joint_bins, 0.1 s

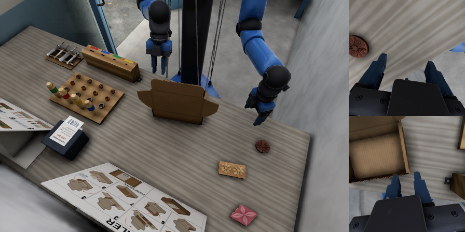R joints -25 -13 133 -9 -100 24, 384 -113 150, 36 -1 -93, -4 -100 -1, 28. L joints 11 10 95 0 -105 -79, 492 298 69, 1 0 -100, -93 -37 -1, 76. Torso joints 731. Base. Camera 960 52 770, -50 -9 -86, -16 99 -1

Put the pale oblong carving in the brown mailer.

127 129 127 127 127 129 76 129 129 126 128 129 127 206 128 131 133 125
